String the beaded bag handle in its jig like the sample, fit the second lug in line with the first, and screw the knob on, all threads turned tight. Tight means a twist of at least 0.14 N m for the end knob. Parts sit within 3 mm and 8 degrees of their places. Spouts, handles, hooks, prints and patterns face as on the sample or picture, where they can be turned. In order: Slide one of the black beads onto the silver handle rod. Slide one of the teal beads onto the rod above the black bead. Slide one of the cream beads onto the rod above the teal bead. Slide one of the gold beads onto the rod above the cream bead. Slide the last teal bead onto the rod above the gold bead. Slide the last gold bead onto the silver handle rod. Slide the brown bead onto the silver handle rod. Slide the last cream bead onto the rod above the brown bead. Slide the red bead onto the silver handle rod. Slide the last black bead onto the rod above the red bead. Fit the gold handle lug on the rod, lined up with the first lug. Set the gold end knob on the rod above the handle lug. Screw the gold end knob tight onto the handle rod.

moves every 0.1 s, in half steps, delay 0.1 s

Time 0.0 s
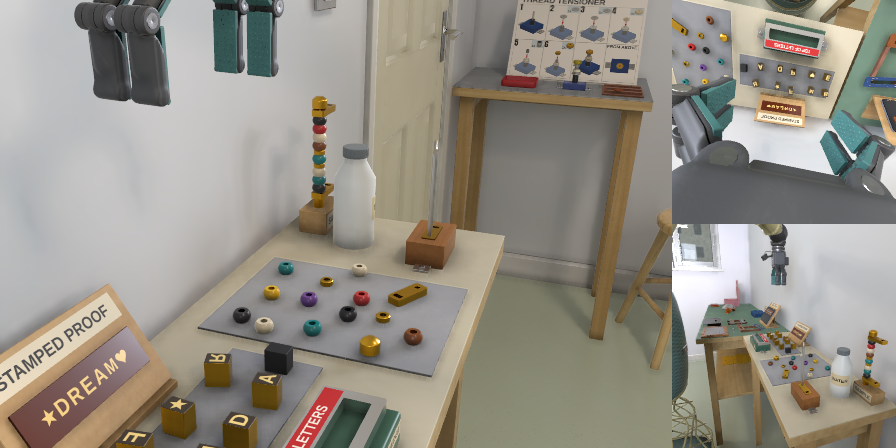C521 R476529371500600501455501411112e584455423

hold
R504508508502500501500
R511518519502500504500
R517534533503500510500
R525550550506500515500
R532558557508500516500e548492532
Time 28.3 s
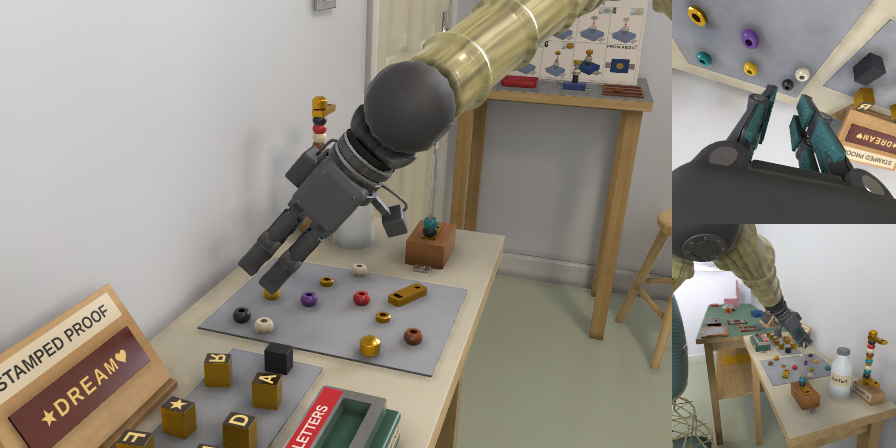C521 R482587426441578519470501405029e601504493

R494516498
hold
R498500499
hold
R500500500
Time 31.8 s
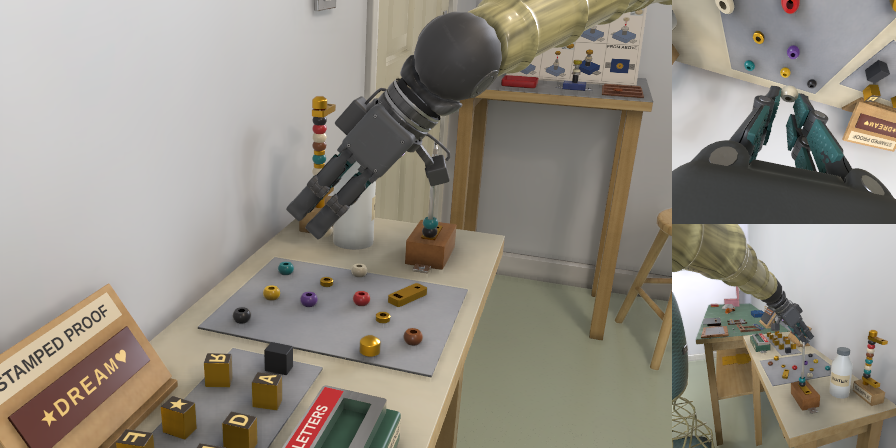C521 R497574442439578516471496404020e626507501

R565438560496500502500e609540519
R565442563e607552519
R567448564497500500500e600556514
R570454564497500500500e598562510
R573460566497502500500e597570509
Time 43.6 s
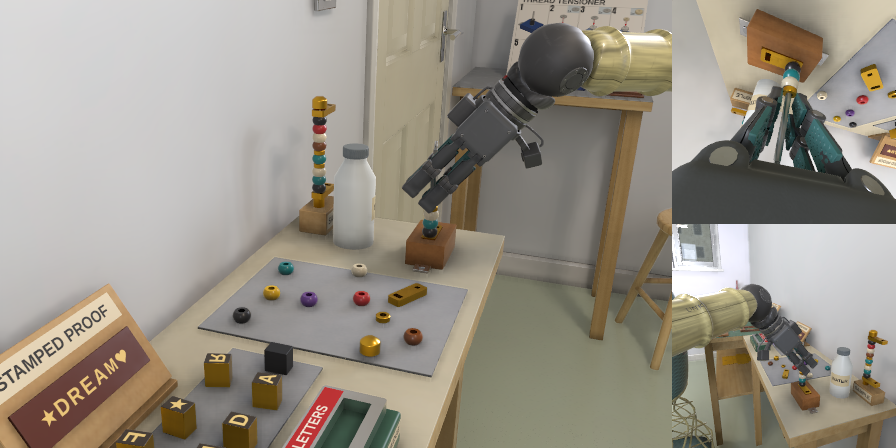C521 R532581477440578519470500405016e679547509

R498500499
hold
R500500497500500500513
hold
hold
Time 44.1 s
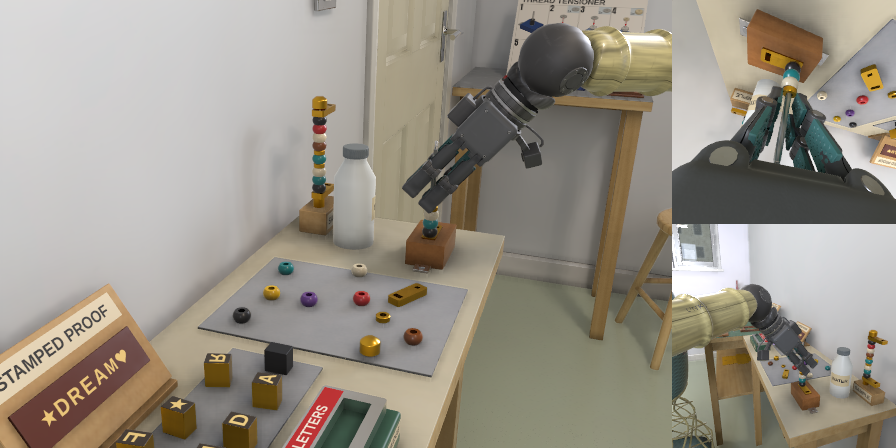C521 R532581477440578519470500405017e679547509

R500498500
R503498500
R518496493
R537492485
R558488471
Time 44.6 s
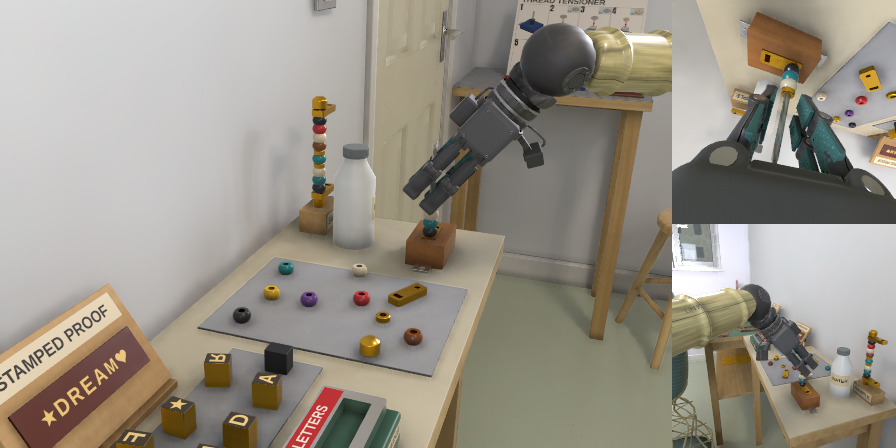C521 R533581477440578519470500405029e681548509

R565486462
R543488457
R509494459
R468500460
R435504463
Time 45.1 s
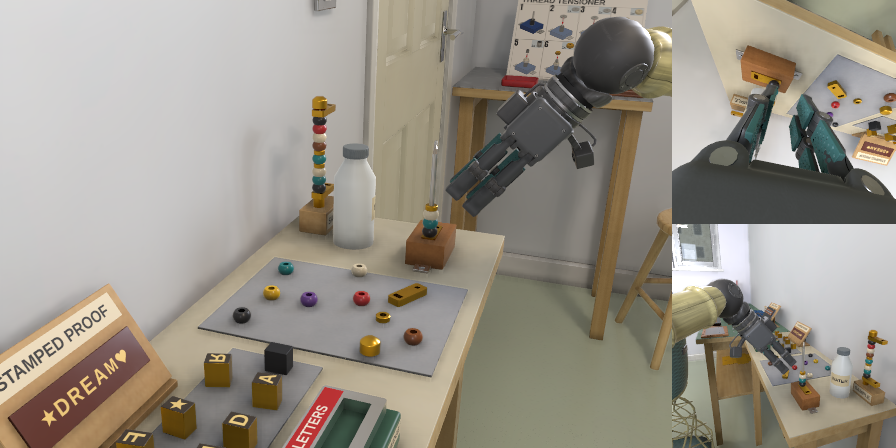C521 R545578467440578519470500405029e687555508

R414508474
R404508484
R401508497e401430504
R401508504
R400508509
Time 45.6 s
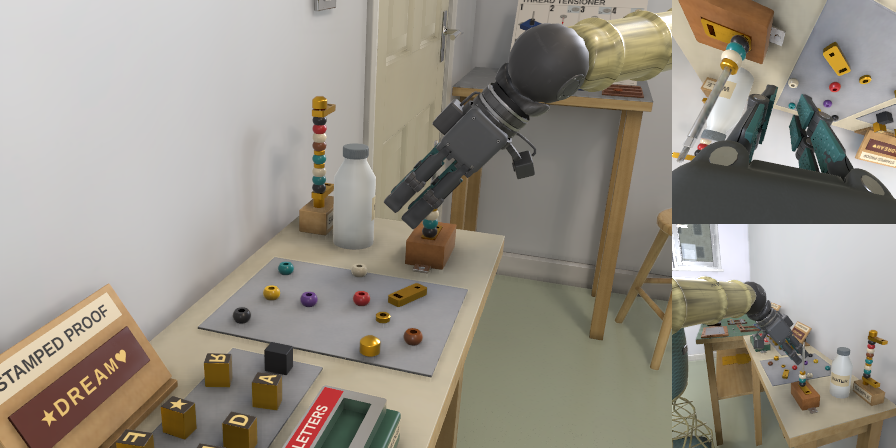C521 R525580461440578519470500405029e662530510

R399506510
R400508509e408468492
R401512507e408476492
R408522505e412484490
R419530503
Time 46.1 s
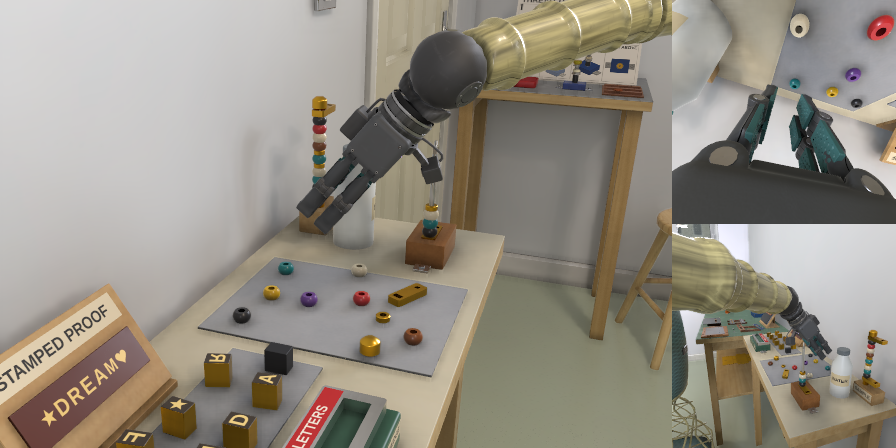C521 R495583463441578519470500405029e635519507

R448534503
R474530500
R493516502
hold
R500500500
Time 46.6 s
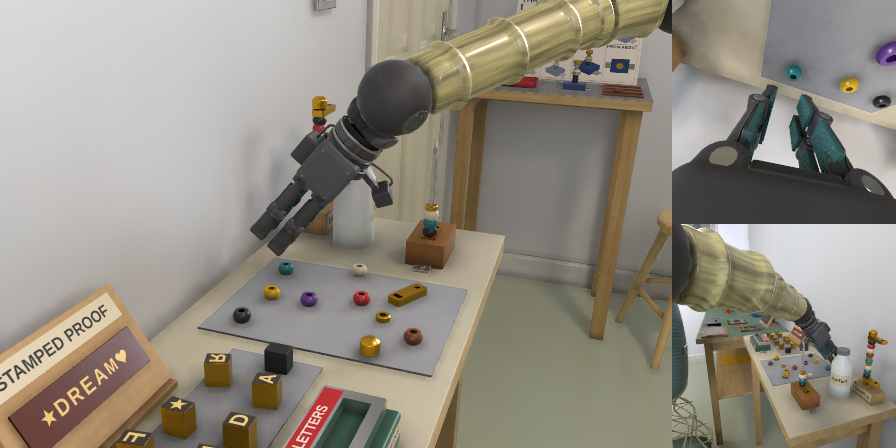C521 R483591463440578519470500405029e622518506

hold
hold
hold
R500510497
R501522496
R501530496
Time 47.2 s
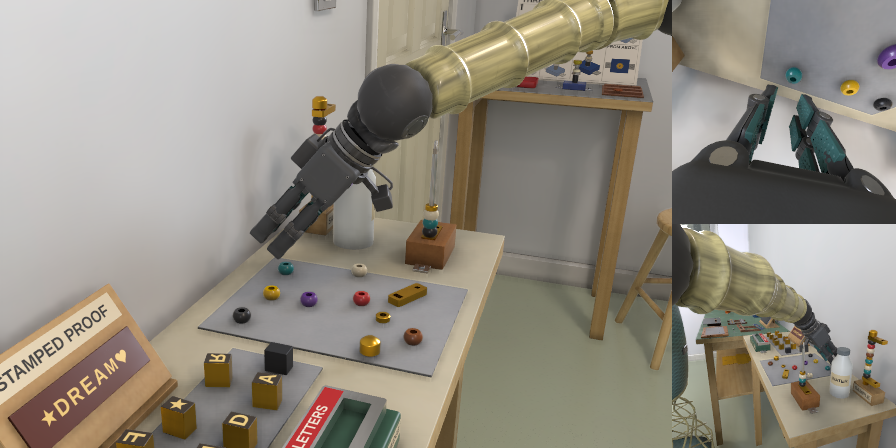C521 R483593463440578519470500404029e622518506

R501530498
R501522498
R501514498
R500506497
hold
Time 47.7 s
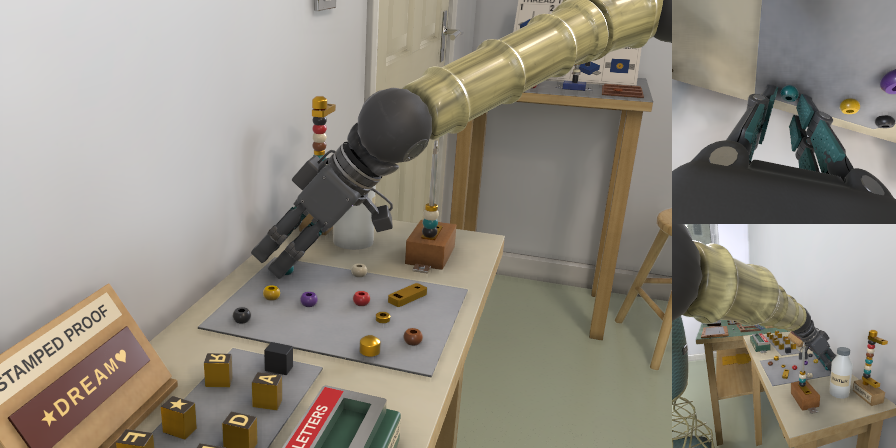C521 R483599463440578519470500405029e621520506

hold
R500500500498500499483
Re502508504
hold
hold
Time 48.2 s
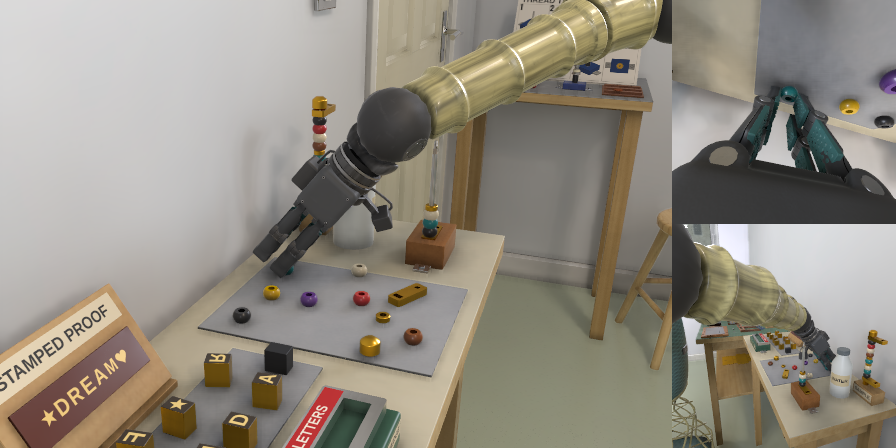C521 R483599463440578519470500405020e621521507

R498496499
R503480500
R509460502500500500490
R525438504499500502500
R540426508
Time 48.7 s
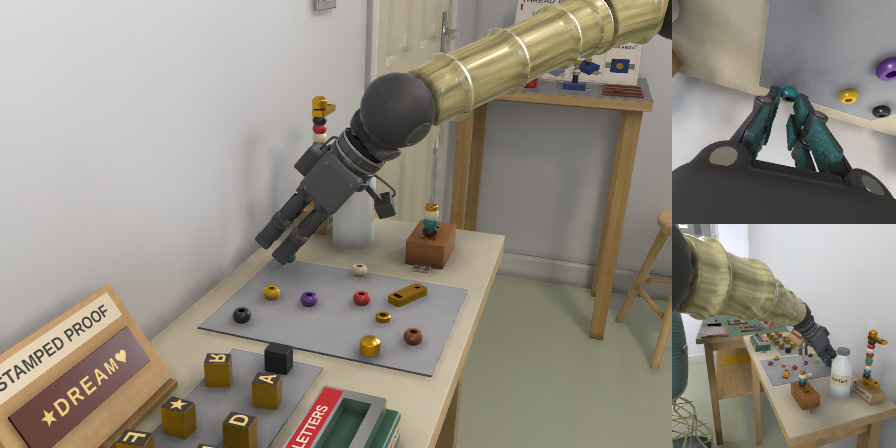C521 R485593463440578518470500405020e623520507

R556424513497500500500e581498507
R566428516494500501500e590514508
R569432515e591520510
R571432516496500502500e589522505
R571434516496500502500
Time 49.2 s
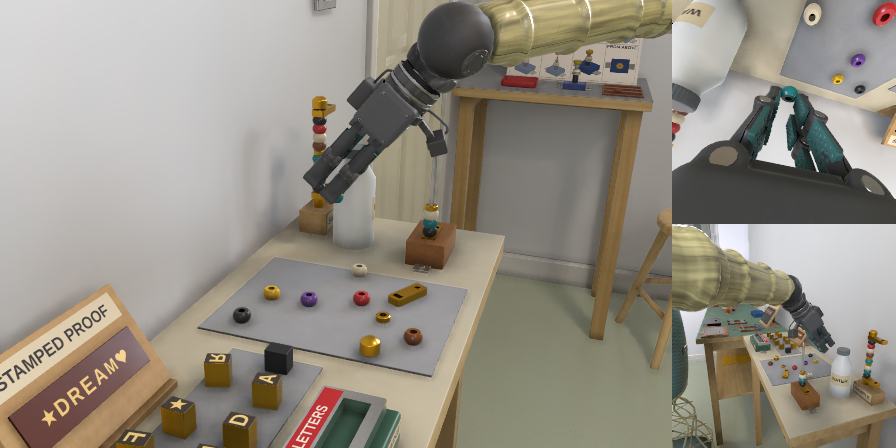C521 R499575467439578516470496405019e644521508

R572434518494500501500
R575438520
R577444521497500500500
R580452524497500500500
R576464526497500500500
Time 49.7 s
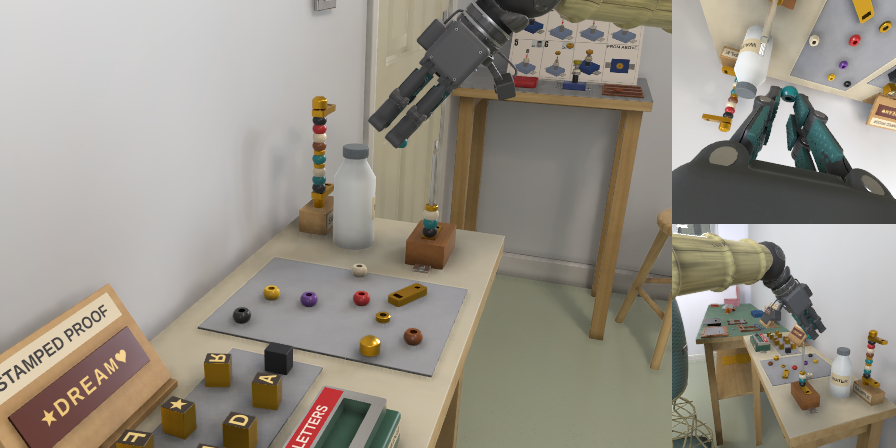C521 R522556473437577512471491405019e668530509

R559482522
R541498516498500499500
R520502507
hold
hold
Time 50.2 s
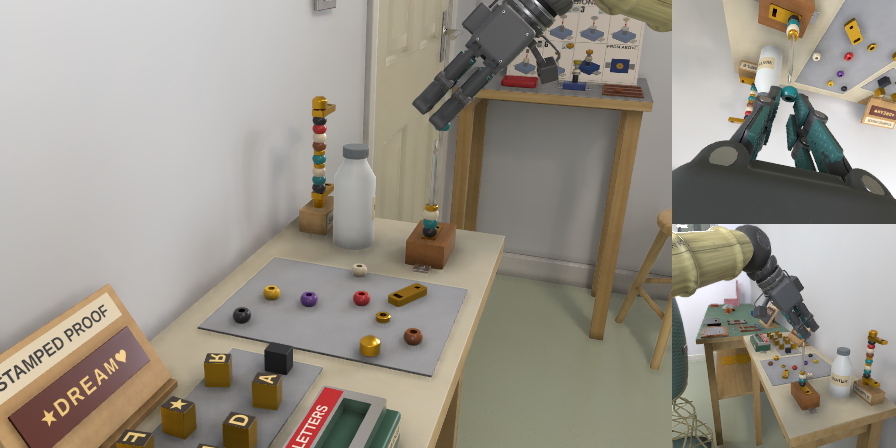C521 R534553478437577511471490405020e681542508

R498500499
R500500500
hold
hold
R497508500
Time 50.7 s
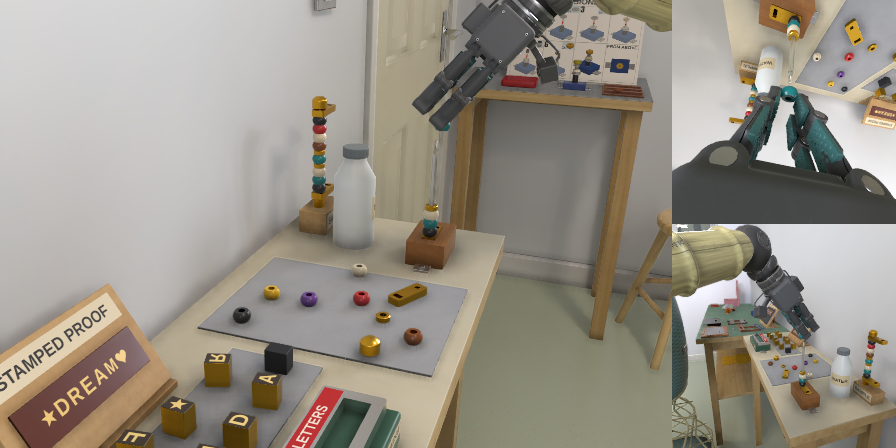C521 R534553478437577511471490405020e681542508

R494516501
R492518501
R492516501
R496516499
R500518500
